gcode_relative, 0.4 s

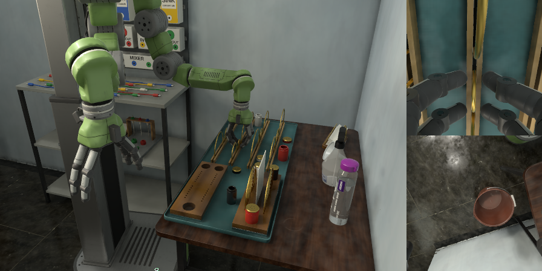R 202 -536 275, 0 0 -100, 48 88 0, 126, tips 18 -74 147, 18 74 147, -18 74 147, -18 -74 147. L 453 114 41, -1 0 -100, 99 -17 -1, 14, tips 18 15 146, 18 -15 147, -18 -15 147, -18 15 147. Base. Camera 511 -1138 698, -14 88 -45, 99 16 -1

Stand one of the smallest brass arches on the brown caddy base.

T2 G91 G1 X-0.2 Y0.0 Z-0.4 A0.0 B0.0 C0.0 S6.5
T2 M100 (thumb) 0.0 -4.2 -0.1
T2 M100 (index) 0.0 5.3 -0.1
T2 M100 (middle) 0.0 5.3 -0.1
T2 M100 (ring) 0.0 -5.3 -0.1
